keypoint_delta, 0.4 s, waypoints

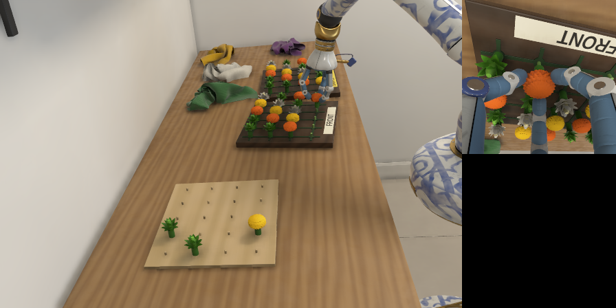R 204 586 1494, -18 98 0, -51 -10 -85, 32, tips 0 -24 147, 21 12 146, -21 13 146. Base. Camera 663, -5 45 89, 99 11 0

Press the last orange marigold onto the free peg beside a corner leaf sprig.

R500511500492498487506501512t500509497i489494495m512494495 B500500500
